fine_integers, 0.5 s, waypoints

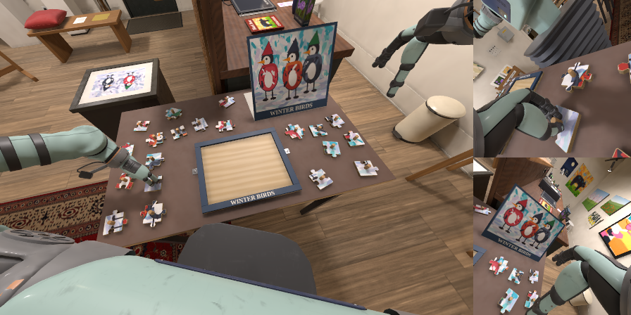R 503 -247 315, 0 0 -100, 100 0 0, 81, tips 13 -10 103, 18 89 104, 3 90 105. L 283 343 23, 0 0 -100, 17 99 0, 4, tips 13 -29 104, 20 -45 105, 6 -47 105. Camera 143 -6 529, 48 12 -87, 18 -98 -4
50256,-24682,31499,22205,22189,33,8060,1259,-1032,10331,1784,8896,10429,338,8961,10529,28253,34324,2324,2673,31277,16,395,1306,-2942,10430,2047,-4451,10508,576,-4742,10521

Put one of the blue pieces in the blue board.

50255,-24688,31497,22203,22188,22,8060,1258,-1031,10331,1784,8896,10429,337,8961,10529,28607,33916,4519,2464,31292,32,0,1389,-3833,10161,1903,-3949,10323,538,-4261,10322
